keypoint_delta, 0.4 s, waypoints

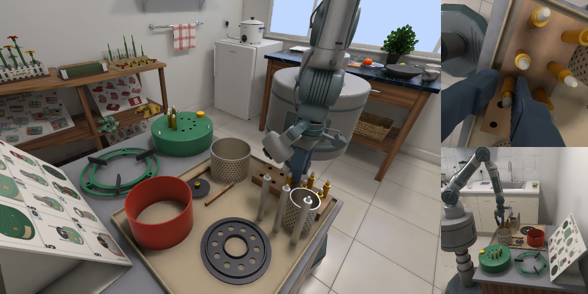R 211 399 454, 0 100 0, -64 0 -77, 21. Base. Camera 454, 1 56 83, 100 -2 0

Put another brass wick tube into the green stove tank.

R500500500491501490508501510 B500500500
